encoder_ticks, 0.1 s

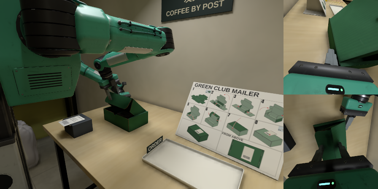R joints 88 -9 -106 102 67 -80 17, 406 184 171, 29 5 -95, 94 16 30, 50. L joints 55 57 -90 87 145 -49 -105, 530 233 59, -3 -87 -50, -100 3 0, 0. Torso joints 727. Base. Camera 16 -663 436, 55 79 -27, 82 -58 -1
3047,1941,845,3212,2813,1137,2238,50,2676,2701,1025,3038,3703,1488,855,0,727,0,0,2048

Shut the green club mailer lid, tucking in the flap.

3057,1913,789,3247,2692,1121,2337,44,2677,2702,1025,3039,3703,1488,857,0,726,0,0,2048
